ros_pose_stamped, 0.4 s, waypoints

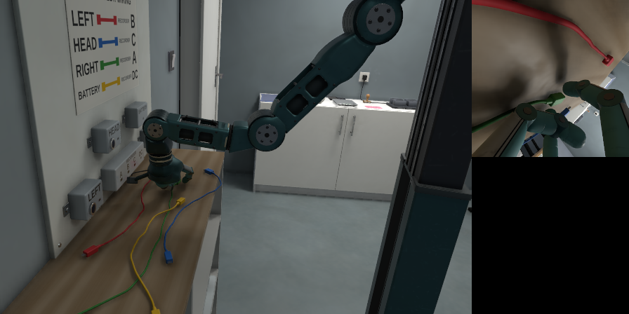R 549 19 7, 7 -73 -68, 7 -68 73, 40, tips 0 30 107, 24 14 153, -24 14 152. Base. Camera 128 901 455, 25 -91 -35, -96 -28 6
pose: {position: {x: 0.5493, y: 0.0188, z: 0.0069}, orientation: {x: 0.916, y: 0.045, z: 0.019, w: 0.398}}
gripper: {position: 0.0398}
thumb: {thumb_x: 0.0000, thumb_y: 0.0298, thumb_z: 0.1069}
index: {index_x: 0.0236, index_y: 0.0136, index_z: 0.1526}
middle: {middle_x: -0.0239, middle_y: 0.0138, middle_z: 0.1524}
base: {forward: 0.0000, left: 0.0000, turn_left: 0.000}

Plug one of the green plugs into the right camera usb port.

pose: {position: {x: 0.5497, y: 0.0202, z: 0.0068}, orientation: {x: 0.916, y: 0.045, z: 0.019, w: 0.398}}
gripper: {position: 0.0156}
thumb: {thumb_x: 0.0000, thumb_y: 0.0298, thumb_z: 0.1068}
index: {index_x: 0.0069, index_y: 0.0042, index_z: 0.1461}
middle: {middle_x: -0.0072, middle_y: 0.0044, middle_z: 0.1460}
